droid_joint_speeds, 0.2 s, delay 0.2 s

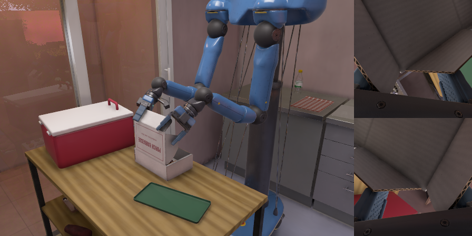R joints -23 18 97 11 -63 50, 641 66 206, 65 46 -60, 16 69 71, 76. L joints 4 -3 124 -3 -69 65, 567 256 207, 79 10 -60, -58 41 -70, 75. Torso joints 685. Base. Camera 890 1212 674, -34 -87 -36, -93 37 -2

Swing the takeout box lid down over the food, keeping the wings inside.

[0.00, 0.00, -0.01, 0.00, 0.00, 0.00, 0.20, 0.00, 0.00, -0.01, 0.00, 0.00, 0.00, 0.20, 0.000, 0.000, 0.000, 0.00]
